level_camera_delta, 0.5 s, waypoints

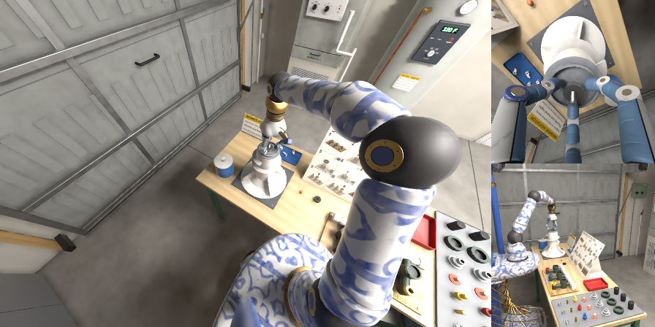R 95 501 431, 0 100 0, -100 0 7, 39, tips 0 -28 147, 24 14 146, -24 14 147. Base. Camera 1484, 0 82 57, 100 0 0

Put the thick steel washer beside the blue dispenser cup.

R500499500500499500475t500514500i489494500m512493500 B500500500
